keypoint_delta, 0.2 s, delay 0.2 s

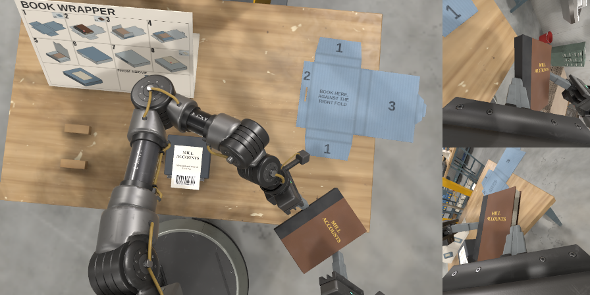R 285 1121 -181, 8 68 73, 72 47 -51, 0. L 200 1121 -49, 58 70 -41, 22 -62 -75, 0. Base. Camera 1270, 0 100 8, 100 0 0

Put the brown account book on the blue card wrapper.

R498499501496496504503501500 L500499499502498498502499497 B507500509
